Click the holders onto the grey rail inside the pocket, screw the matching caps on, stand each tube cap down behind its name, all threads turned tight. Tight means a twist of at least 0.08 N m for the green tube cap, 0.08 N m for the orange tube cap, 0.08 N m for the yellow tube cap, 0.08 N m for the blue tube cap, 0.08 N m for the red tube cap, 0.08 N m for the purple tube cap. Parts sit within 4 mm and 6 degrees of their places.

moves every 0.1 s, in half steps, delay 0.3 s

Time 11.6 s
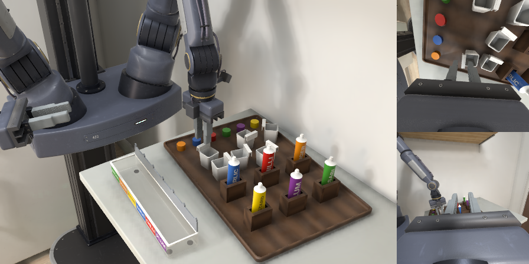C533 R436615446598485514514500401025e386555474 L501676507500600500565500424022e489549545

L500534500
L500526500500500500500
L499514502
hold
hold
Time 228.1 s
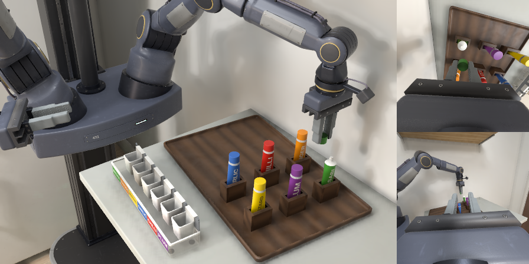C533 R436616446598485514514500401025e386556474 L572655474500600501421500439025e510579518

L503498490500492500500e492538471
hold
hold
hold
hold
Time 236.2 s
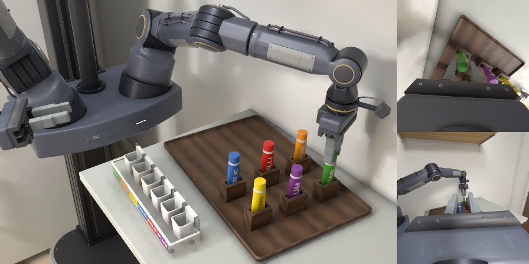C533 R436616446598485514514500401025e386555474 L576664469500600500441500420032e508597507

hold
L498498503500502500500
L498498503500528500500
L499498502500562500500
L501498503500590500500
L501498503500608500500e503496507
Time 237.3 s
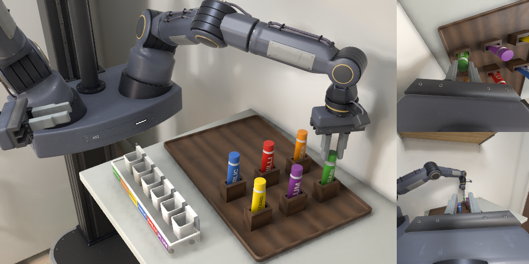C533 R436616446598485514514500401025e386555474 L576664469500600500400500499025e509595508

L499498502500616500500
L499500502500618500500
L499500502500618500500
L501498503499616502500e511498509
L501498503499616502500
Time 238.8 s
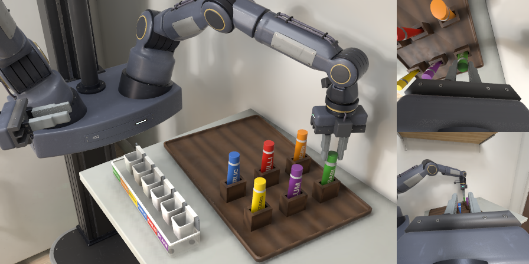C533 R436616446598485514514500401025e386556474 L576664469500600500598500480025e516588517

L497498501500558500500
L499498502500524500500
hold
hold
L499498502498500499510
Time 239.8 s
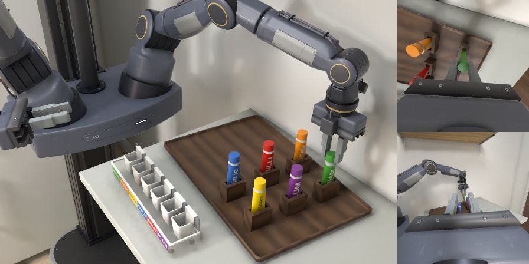C533 R436616446598485514514500401025e386555474 L576664469500600500565500424025e518587518

hold
hold
L498500503500486500500
L498500503500454500500
L499498502500424500500
L499498502500400500500
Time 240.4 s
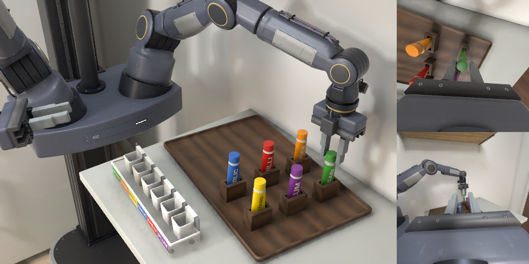C533 R436616446598485514514500401025e386555474 L576664469500600500565500424032e518587518

L499498502500386500500
L498500503500384500500
L498500503500382500500e489514484
L499498502500384500500
L497498501500382500500
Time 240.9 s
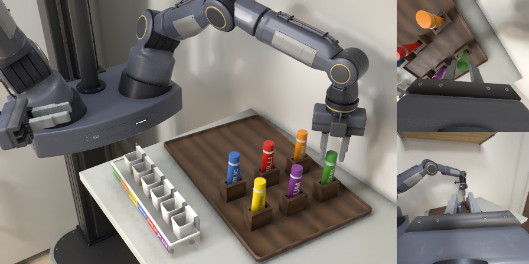C533 R436616446598485514514500401025e386555474 L576664469500600500599500485032e516588516

L499498502500382500500
L501500503500384500500
L499498502500382500500e491514488
L499498502500382500500
L499498502498384499500
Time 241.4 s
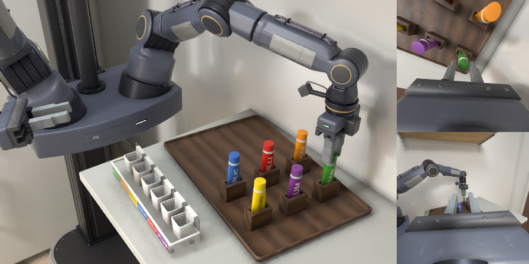C533 R436616446598485514514500401025e386556474 L576664469500600500560500580032e513590513

L501498503498384499500
L499498502500384500500
L499500502500382500500e494518487
L499500502500382500500
L498498503500382500500
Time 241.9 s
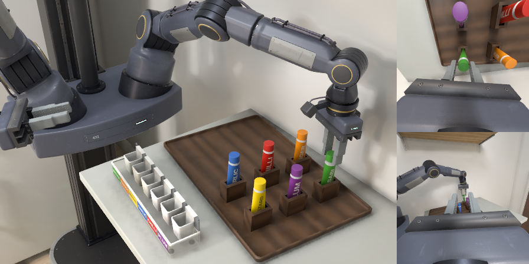C533 R436616446598485514514500401025e386555474 L576664469500600500458500591032e511592511

L499498502500382500500
L499498502500382500500
L499500502500384500500e492518490
L499498502498388499500
L499498502501402498500
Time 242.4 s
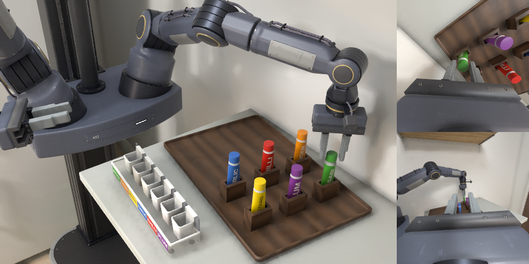C533 R436616446598485514514500401025e386555474 L576664469500600500400500505032e510595509

L498498503500424500500
L500500504500460500500
hold
hold
L499498502500502500490
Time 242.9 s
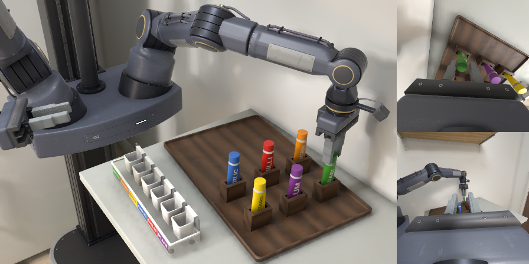C533 R436616446598485514514500401025e386555474 L576664469500600500436500423032e508597507

hold
hold
hold
L499500502500502500500
L499500502500528500500
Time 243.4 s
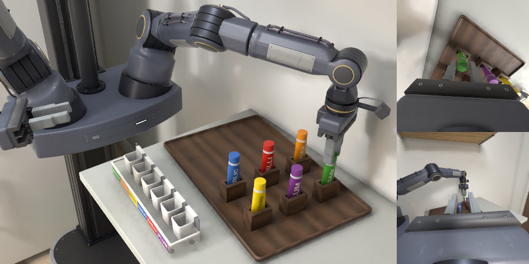C533 R436616446598485514514500401025e386555474 L576664469500600500441500420030e508597507

L498500503500562500500
L498500503500590500500e503498502
L499500502500608500500
L499500502500616500500
L500500504499618502500
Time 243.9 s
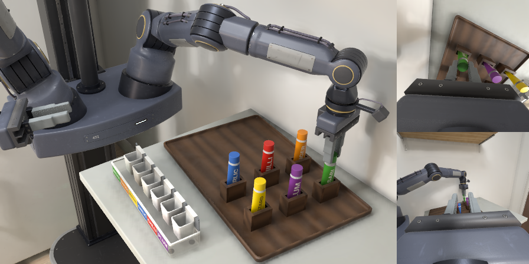C533 R436616446598485514514500401025e386555474 L576664469500600500425500434025e508597507

L500500504499620502500e506494509
L500500504500618500500
L499500502498618499500
L499500502500618500500
L499500502500616500500e507496507
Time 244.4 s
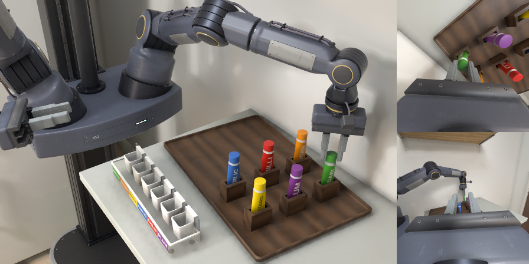C533 R436616446598485514514500401025e386556474 L576664469500600500405500531025e510594509

L501500503500618500500
L501500503500616500500
L501500503500618500500
L501500503499618502500e509500508
L501500503499620502500
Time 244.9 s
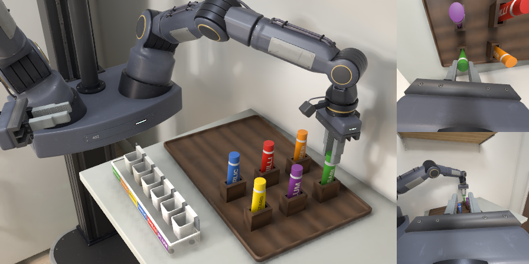C533 R436616446598485514514500401025e386555474 L576664469500600500482500598025e511592511

L499500502500620500500
L499500502498618499500
L499500502500616500500
L499500502500616500500
L499500502500616500500e510500506
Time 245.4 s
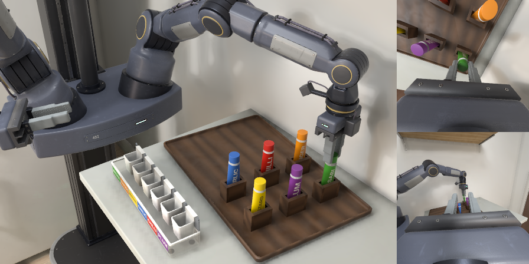C533 R436616446598485514514500401025e386556474 L576664469500600500585500552025e514589515

L499500502500618500500
L500500500500608500500
L500500500499590502500
L499500502500558500500
L499498502498524499500
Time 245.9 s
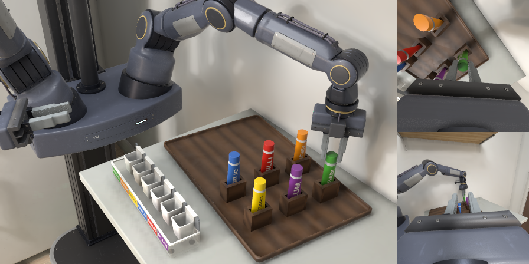C533 R436616446598485514514500401025e386555474 L576664469500600501587500451025e517588517

hold
hold
L499498502500498500507
hold
hold
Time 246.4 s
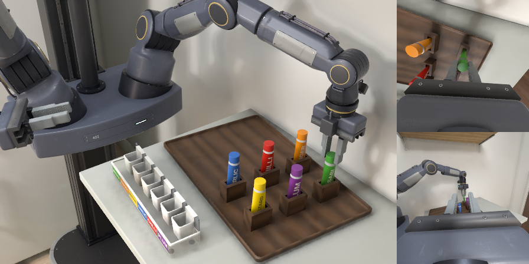C533 R436616446598485514514500401025e386556474 L576665469500600500565500424025e518587519

hold
hold
L501500503500472500500
L499500502500438500500e493510489
L499498502500408500500
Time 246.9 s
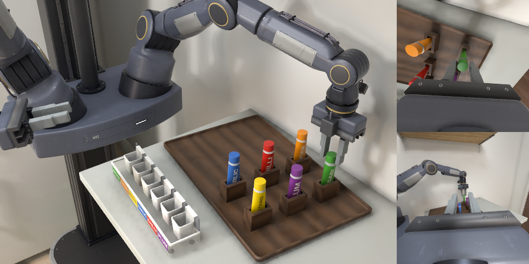C533 R436616446598485514514500401025e386555474 L576664469500600500565500424032e518587518

L497498501500392500500
L499498502500384500500
L498500503500384500500
L498498503500382500500e486510484
L499498502500382500500
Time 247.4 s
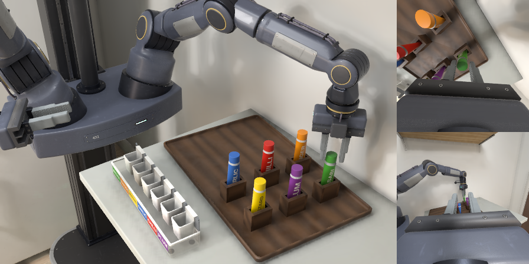C533 R436616446598485514514500401025e386555474 L576665469500600500599500485032e517589516

L499498502500384500500
L501500503501382498500
L499498502500382500500
L497498501500380500500
L498498503500380500500e489514487
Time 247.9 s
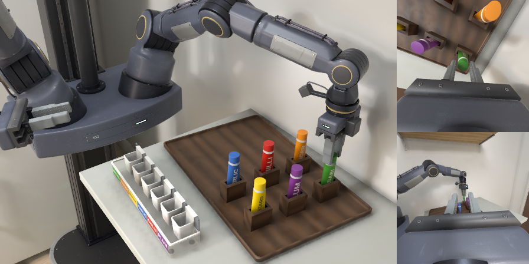C533 R436616446598485514514500401025e386555474 L576665469500600500560500580032e514590513

L499500502500382500500
L499500502500384500500
L499500502500384500500
L498498503500382500500
L499498502500382500500e490516489
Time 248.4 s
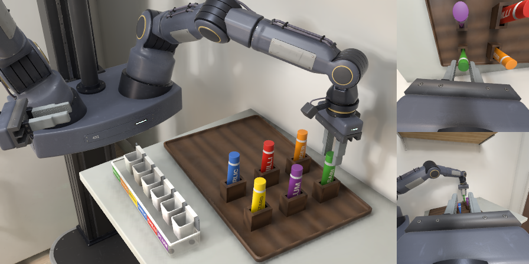C533 R436616446598485514514500401025e386555474 L576665469500600500448500586032e511593510

L499498502500382500500
L499500502501382498500
L500498504501382498500
L498498503498384499500
L501498503498392499500
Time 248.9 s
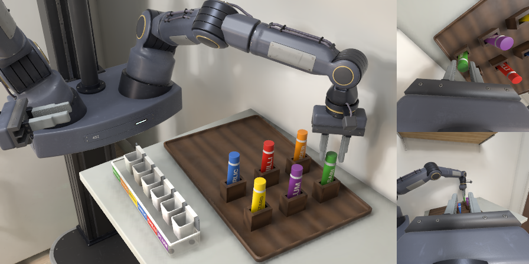C533 R436616446598485514514500401025e386555474 L576665469500600500400500505032e509595508

L499500502500410500500e500516493
L499500502500442500500
L499498502500478500500
hold
L501498503500500500500
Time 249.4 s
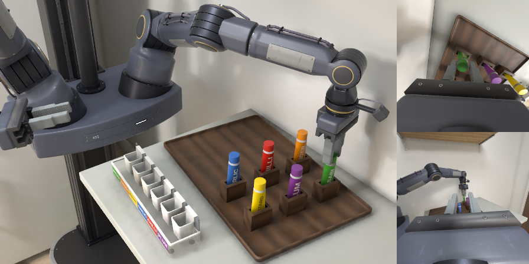C533 R436616446598485514514500401025e386556474 L576665469500600500439500421032e508598506

hold
L499500502500500500490
hold
hold
hold
L498498503500502500500
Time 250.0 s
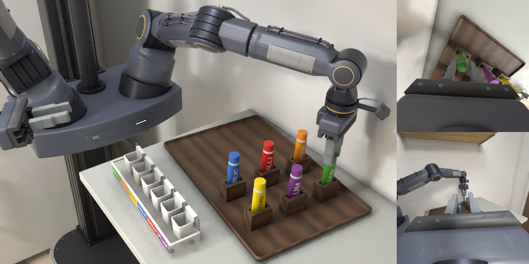C533 R436616446598485514514500401025e386555474 L576665469500600500441500419032e508598506

L498498503500528500500
L498498503500562500500
L499498502500592500500
L501498503500608500500e506496506
L500498504500616500500
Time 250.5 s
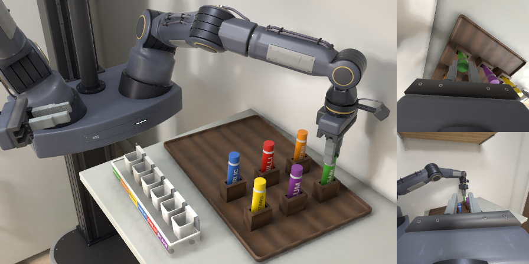C533 R436616446598485514514500401025e386556474 L576665469500600500435500424024e508597507

L500498504500616500500
L498498503499618502500
L499498502500618500500e507496507
L499498502500616500500
L499498502500618500500
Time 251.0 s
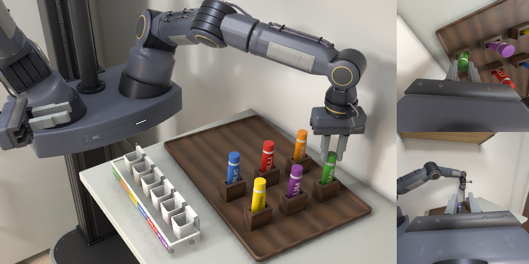C533 R436616446598485514514500401025e386555474 L576665469500600500400500510024e509595508

L501498503499618502500
L501498503500618500500e507496507
L501498503498618499500
L499500502498618499500
L499500502499618502500
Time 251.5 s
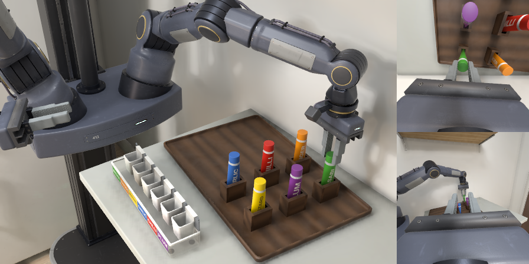C533 R436616446598485514514500401025e386556474 L576665469500600500462499593024e511592511

L499498502500616500500e510500506
L499498502500620500500
L499498502500618500500
L499498502499620502500
L499498502499618502500
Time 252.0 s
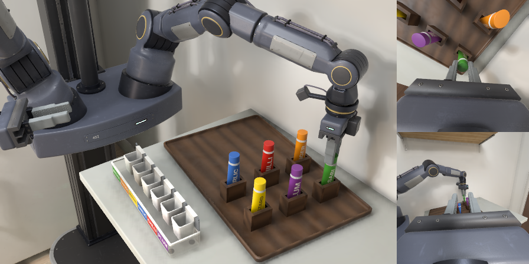C533 R436616446598485514514500401025e386556474 L576665469500600500563500577024e513590513

L499498502500616500500e510498506
L500498500498616499500
L497498501500608500500
L499498502500592500500
L499498502500560500500
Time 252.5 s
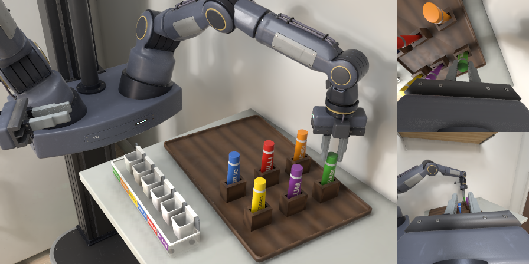C533 R436616446598485514514500401025e386555474 L576665469500600501598500481024e516588516

L501498503500526500500
hold
hold
R507502507497494501500 L499476502
R519504514495486504500e500504496 L499452502
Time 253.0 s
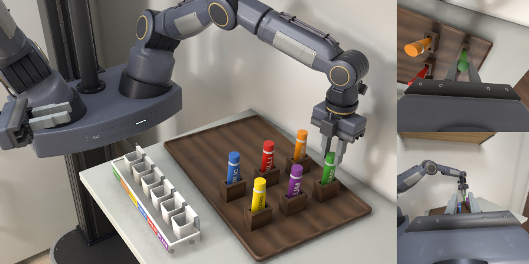C533 R436616446598485514514500401025e386555474 L576665469500600501565501424025e518588518

R538510526490474508500e497506493 L499424502
R551516536487464511500e502508489 L498408503
R559520538484458511500e522514483 L492394502498494503500
R555518536487458511500 L480396502496484507500
R543514529490468508500 L456402503491460518500
